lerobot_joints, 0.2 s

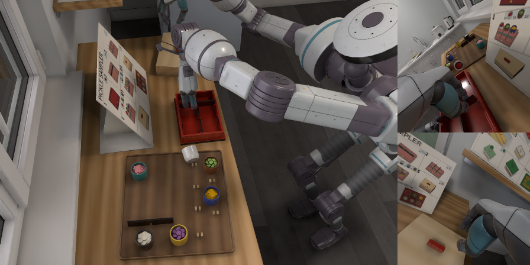R joints 37 68 45 116 58 -105 28, 541 -669 169, 6 -3 -100, 88 -48 7, 27, tips 22 34 153, 30 82 155, 6 82 154. L joints 145 -17 -101 71 102 -115 155, 638 -291 65, -6 -1 -100, -28 -96 3, 0, tips 21 -47 153, 30 -66 155, 5 -67 155. Torso joints 279. Base. Camera 1027 670 1102, -27 -59 -76, -91 41 0
{"right_j1.pos": 36.6, "right_j2.pos": 68.1, "right_j3.pos": 44.9, "right_j4.pos": 115.7, "right_j5.pos": 58.1, "right_j6.pos": -105.1, "right_j7.pos": 27.7, "right_grip.pos": 23, "right_thumb_x.pos": 21.7, "right_thumb_y.pos": 34.1, "right_thumb_z.pos": 152.7, "right_index_x.pos": 29.7, "right_index_y.pos": 81.9, "right_index_z.pos": 154.6, "right_middle_x.pos": 5.8, "right_middle_y.pos": 82.0, "right_middle_z.pos": 154.1, "left_j1.pos": 145.2, "left_j2.pos": -16.8, "left_j3.pos": -100.6, "left_j4.pos": 71.3, "left_j5.pos": 101.5, "left_j6.pos": -115.2, "left_j7.pos": 155.4, "left_grip.pos": 0, "left_thumb_x.pos": 21.1, "left_thumb_y.pos": -46.7, "left_thumb_z.pos": 152.8, "left_index_x.pos": 30.0, "left_index_y.pos": -66.4, "left_index_z.pos": 154.6, "left_middle_x.pos": 5.5, "left_middle_y.pos": -66.8, "left_middle_z.pos": 154.5, "t1.pos": 278.7, "forward.pos": 0.0, "left.pos": 0.0, "turn_left.pos": 0.0}

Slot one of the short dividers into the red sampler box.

{"right_j1.pos": 36.5, "right_j2.pos": 68.0, "right_j3.pos": 45.0, "right_j4.pos": 115.5, "right_j5.pos": 58.1, "right_j6.pos": -105.0, "right_j7.pos": 27.6, "right_grip.pos": 23, "right_thumb_x.pos": 21.8, "right_thumb_y.pos": 33.9, "right_thumb_z.pos": 152.7, "right_index_x.pos": 29.6, "right_index_y.pos": 82.2, "right_index_z.pos": 154.6, "right_middle_x.pos": 5.8, "right_middle_y.pos": 83.0, "right_middle_z.pos": 154.3, "left_j1.pos": 146.8, "left_j2.pos": -19.5, "left_j3.pos": -104.2, "left_j4.pos": 69.4, "left_j5.pos": 102.9, "left_j6.pos": -115.3, "left_j7.pos": 154.5, "left_grip.pos": 0, "left_thumb_x.pos": 23.3, "left_thumb_y.pos": -64.0, "left_thumb_z.pos": 146.8, "left_index_x.pos": 29.4, "left_index_y.pos": -56.4, "left_index_z.pos": 150.8, "left_middle_x.pos": 6.0, "left_middle_y.pos": -60.2, "left_middle_z.pos": 151.4, "t1.pos": 278.6, "forward.pos": -0.2, "left.pos": 0.1, "turn_left.pos": 0.0}
